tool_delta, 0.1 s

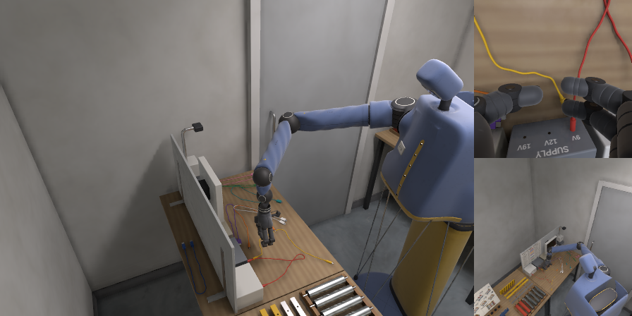R 98 1305 1184, 0 98 -18, 30 -17 -94, 21, tips 0 -24 160, 15 18 160, -15 22 160. Base. Camera 1389, -2 56 83, 100 3 0

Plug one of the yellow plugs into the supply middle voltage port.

R538503456500501500507t500498499i500506501m500503500 B500500500
